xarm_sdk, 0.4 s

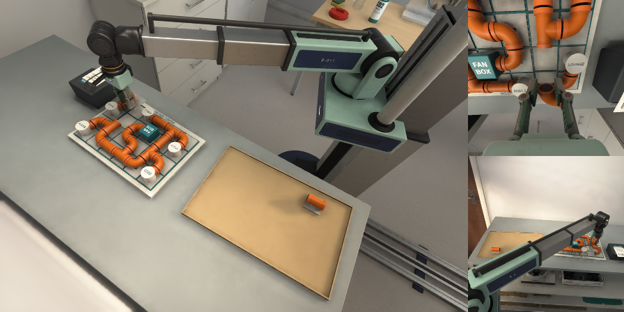R 823 319 93, 0 0 -100, 94 -33 0, 30. Base. Camera 361 837 711, 6 -56 -83, -96 -25 10
arm.set_servo_cartesian([823.4, 319.2, 92.7, 179.8, -0.2, 70.8])
arm.set_gripper_position(266)
base.move(0.0, 0.0, 0.0)

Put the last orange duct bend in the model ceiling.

arm.set_servo_cartesian([822.4, 319.2, 78.6, 179.8, -0.2, 70.3])
arm.set_gripper_position(162)
base.move(-0.2, 0.1, 0.0)
